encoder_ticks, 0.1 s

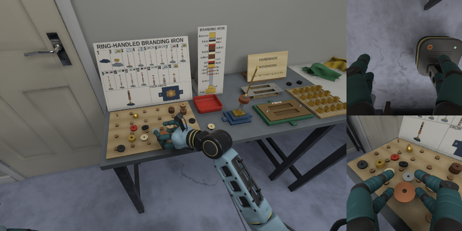R joints -2 11 -15 124 33 -58 70, 505 -57 840, 68 58 -44, 65 -76 0, 34, tips 19 -25 131, 19 25 131, -19 28 132, -19 -27 132. L joints 85 114 -105 143 -105 77 -59, 251 370 788, 0 0 -100, 0 -100 0, 112, tips 19 66 131, 19 -66 131, -19 -66 131, -19 66 131. Torso joints 599. Base. Head -12 45. Camera 131 -15 1302, 69 -15 -71, -21 -98 0
2030,2174,1880,3455,2419,1389,2840,34,19,-25,131,19,25,131,-19,28,132,-19,-27,132,3012,3343,852,3680,854,2919,1378,112,19,66,131,19,-66,131,-19,-66,131,-19,66,131,599,0,0,2048,1912,2559

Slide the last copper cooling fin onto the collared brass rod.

2029,2174,1880,3455,2420,1390,2840,34,19,-26,131,19,25,131,-19,24,131,-19,-23,131,3012,3342,852,3680,854,2918,1378,112,19,66,131,19,-66,131,-19,-66,131,-19,66,131,599,0,0,2048,1913,2559
